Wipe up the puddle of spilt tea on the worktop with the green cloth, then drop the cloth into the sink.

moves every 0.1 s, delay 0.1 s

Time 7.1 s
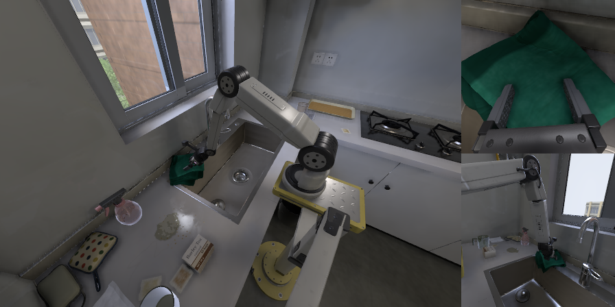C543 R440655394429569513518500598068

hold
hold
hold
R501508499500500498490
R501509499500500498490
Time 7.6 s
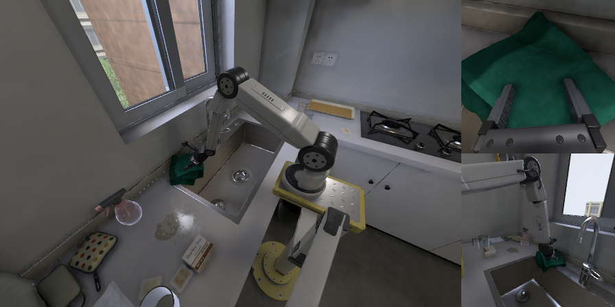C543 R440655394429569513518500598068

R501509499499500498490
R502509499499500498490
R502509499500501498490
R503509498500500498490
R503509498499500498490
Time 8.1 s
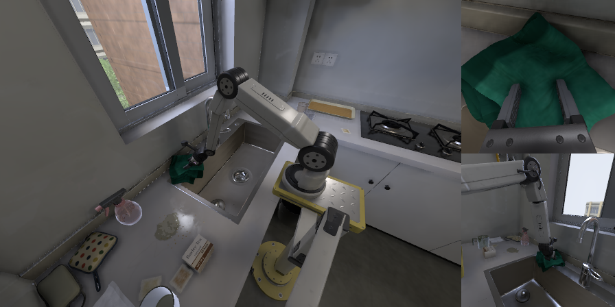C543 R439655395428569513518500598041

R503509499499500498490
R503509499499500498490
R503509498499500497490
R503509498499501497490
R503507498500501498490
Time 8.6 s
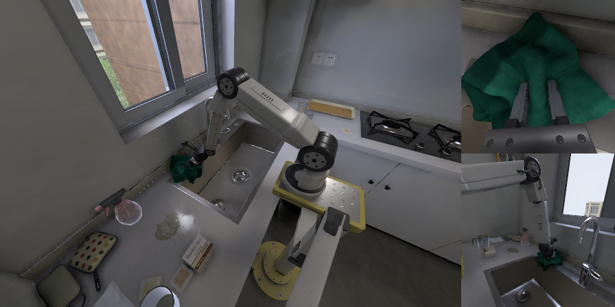C543 R439655395428569513518500598024

R505499497500501498490
R507488496499502498490
R508473493499503498491
R508462490500503499492
R510457482500502499492
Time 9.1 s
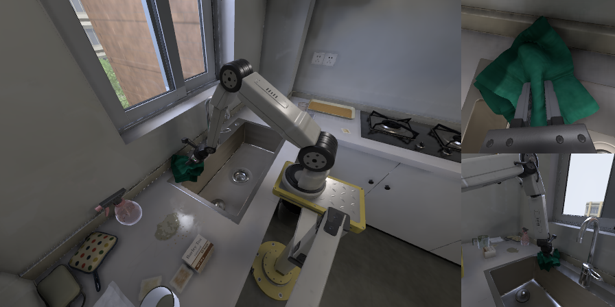C543 R442648392430570515521500598016

R513458475500501499492
R514459469
R514460466500499500500
R513463466
R512467469500498500500
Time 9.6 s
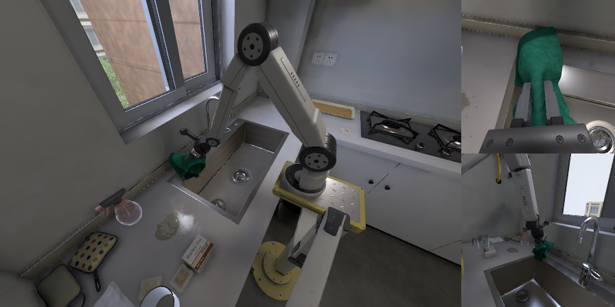C543 R449626378431570515521500598016

R510475476
R507482484500499501500
R503491492
hold
hold
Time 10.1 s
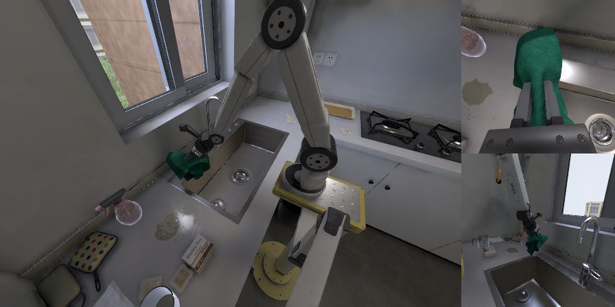C543 R453616369430570514519500598016

hold
hold
hold
hold
hold
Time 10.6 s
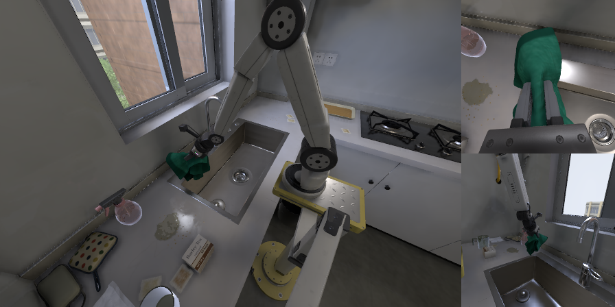C543 R452616369430570514519500598016

R496503491500497500500
R491507480500493500500
R486512468500489500500
R483516460500485501500
R480518454500483501500
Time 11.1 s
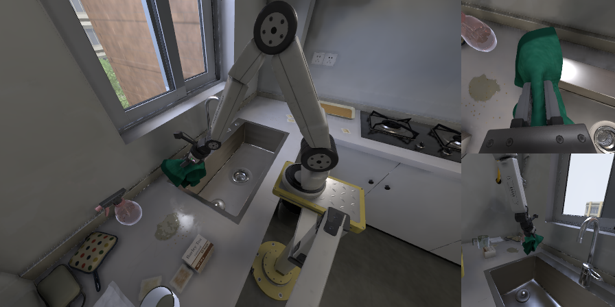C543 R448620359429570506508500600015

R479519451500482501500
R479519451500482502500
R480521453500482502500
R482525458500484502500
R484529464499486501500
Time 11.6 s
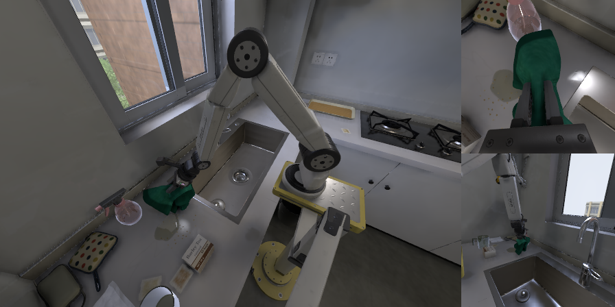C543 R437631334429568484477500597015

R488533472499487500500
R491536479500489500500
R494537483500490500500
R494535484500491500500
R494526479500492501500
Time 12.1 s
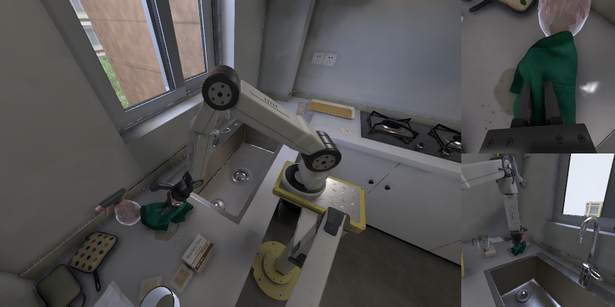C543 R432647322432567470460500592015

R495517472500492501500
R501511467500491499500
R510509466500491498500
R523509474501492496500
R533509485502494493500
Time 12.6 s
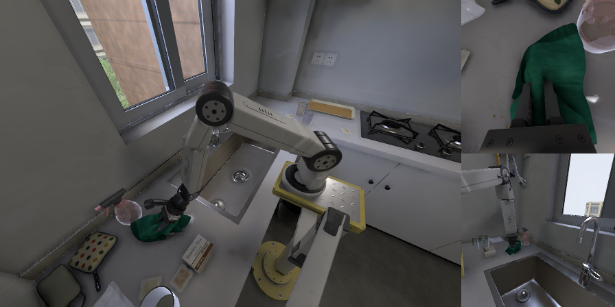C543 R431652308436566461447498585015

R537509500502497492500
R537509513501500491500
R532509524501504491500
R525509531501507492500
R514508535501509494500
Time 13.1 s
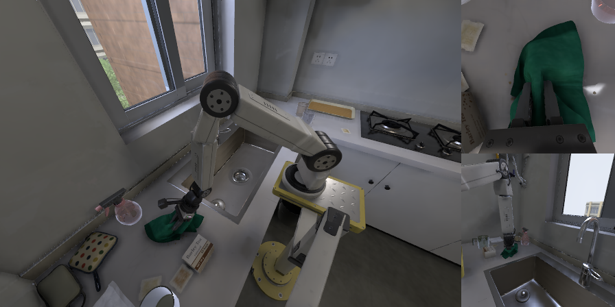C543 R445652312441572462447501585015

R504508536500509496500
R491508532501507499500
R479508524501506501500
R471507509500504503500
R469507495499501504500
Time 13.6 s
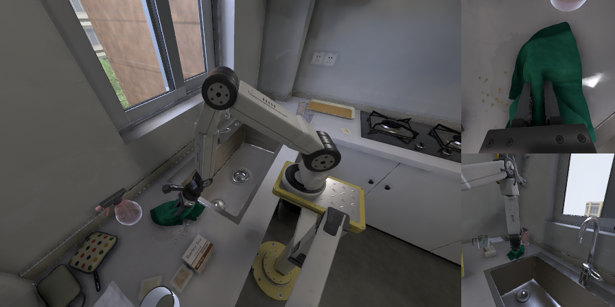C543 R441653325437571469456501590015

R472508482499498504500
R477508474498497502500
R487508468498495501500
R497508465499493499500
R511508468500493497500
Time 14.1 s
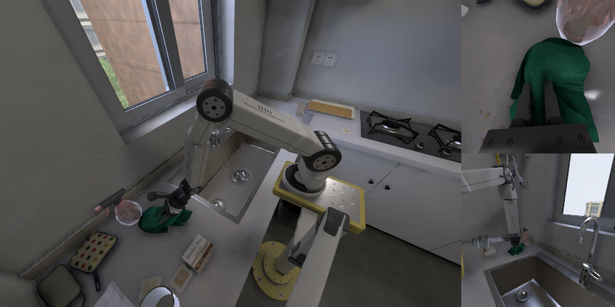C543 R430652316434566465452499588015

R524508475501493496500
R533509489502495494500
R536509504502498492500
R533509518502502492500
R527508528501505492500
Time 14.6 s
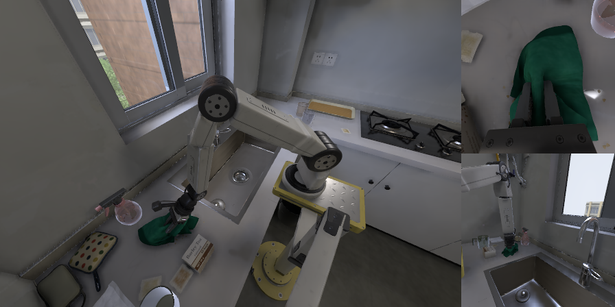C543 R441652309440570461445499584015

R515508533501507494500
R502508534501508496500
R486508524500506500500
R476508510500503502500
R474507493500500503500
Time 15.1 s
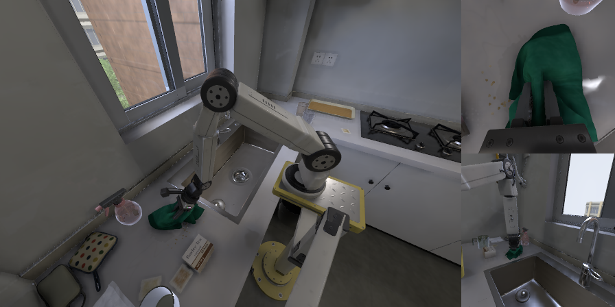C543 R441653321438571466453501588015

R479507479499498502500
R495508473499495500500
R511508476500494497500
R522508494501498495500
R526507512501502494500
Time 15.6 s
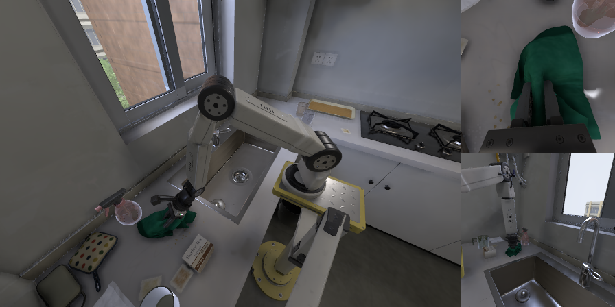C543 R437652313437569463448499585015

R528503526501505493500
R528496531501507493500
R525482531502509494500
R523469529502510497500
R523462530502511498500
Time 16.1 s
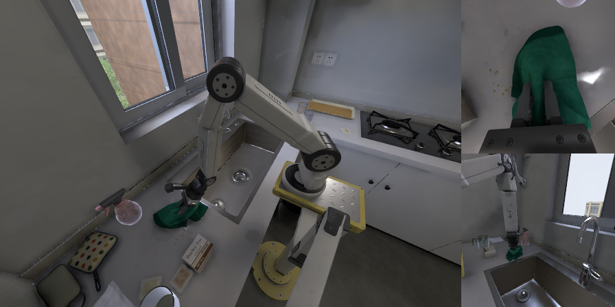C543 R449647325440574471457501590015

R524463533501513498500
R526466536501515498500
R528469538501516498500
R528472537501516499500
R525476534500516500500
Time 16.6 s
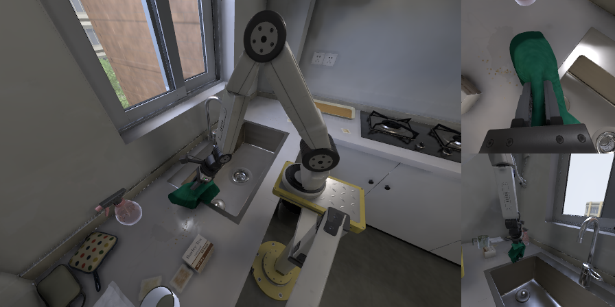C543 R462629343437576487480500598015

R519482527500513500500
R513487518500509500500
R507493509
R502497503500502500500
R500500501
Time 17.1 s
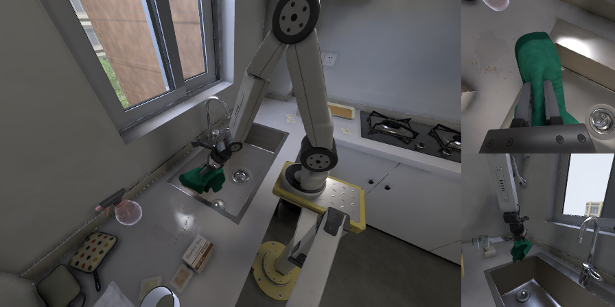C543 R470622353436576497496500600015

hold
hold
hold
R500500500500501500500
hold
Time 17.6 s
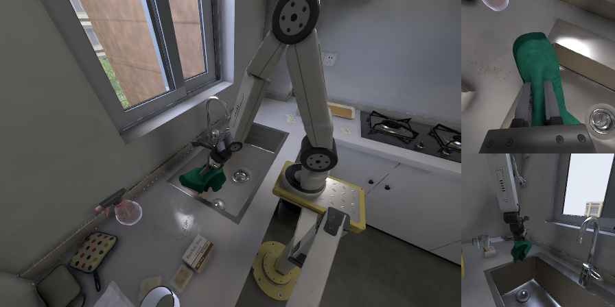C543 R470622353436576497496500600015

hold
R506500507501503500500
R512501515501505500500
R517502522500509496500
R520504526499512492500
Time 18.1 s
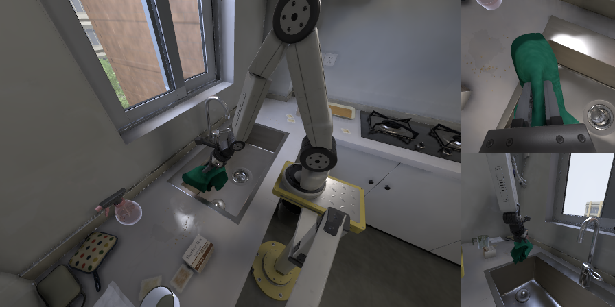C543 R473623357436577501501500600015

R523507530499514491500
R525510532499513492500
R526516532500510495500
R525520531500506499500
R521522527499506504500
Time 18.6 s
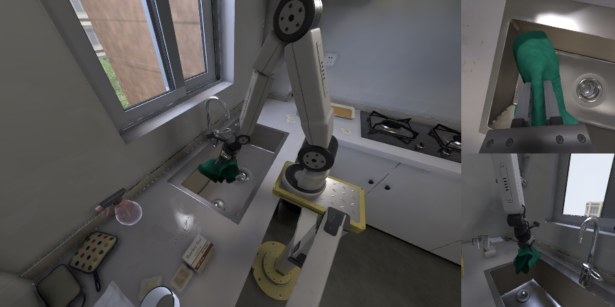C543 R484627371447584510519500598015

R516521522497507508500
R514522517495509509500
R512523515494510509500
R510520512496509506500
R507516509497506502500
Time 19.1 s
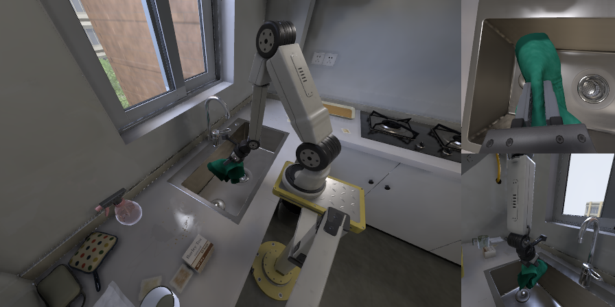C543 R493640383438577513533511594015

R504509505
hold
hold
hold
hold
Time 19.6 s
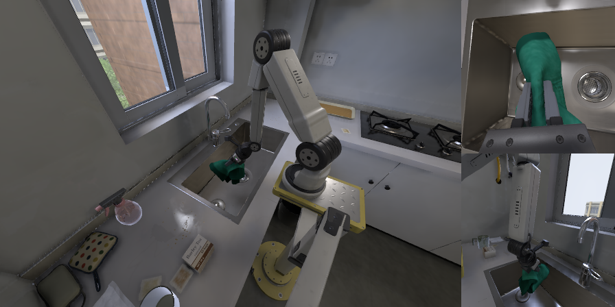C543 R495644385438577513536513593015

hold
hold
hold
R500496500500501499540
R500490500500502497540
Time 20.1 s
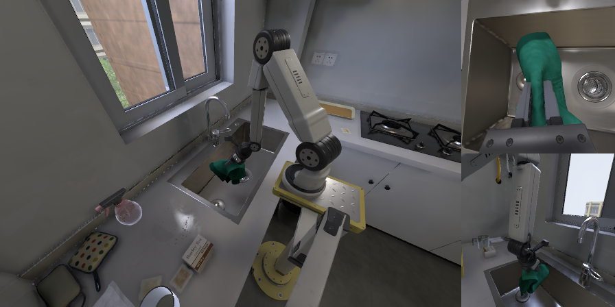C543 R495643385438577513536513593015

R500483500500505494540
R500478500500507492529
R500475500500509490500
R500474500499511489500
R500470500499512490500
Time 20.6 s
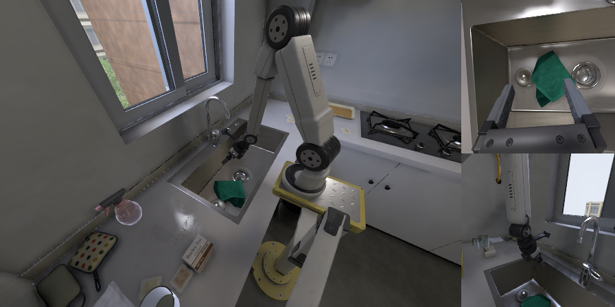C543 R495633385451585520548507588068

R500466500500512493500
R500466500501510495500
R500469499501507497500
R499476499501503498500
R500483501502501499500
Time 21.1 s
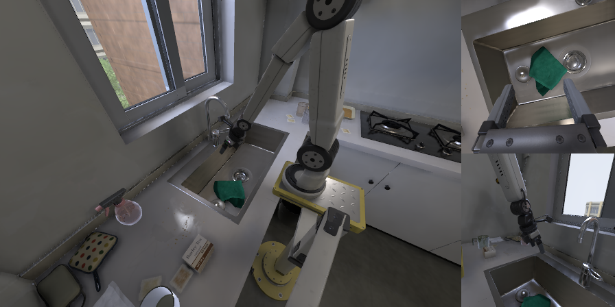C543 R495617385464589528562501578068

R500491501
hold
hold
hold
hold
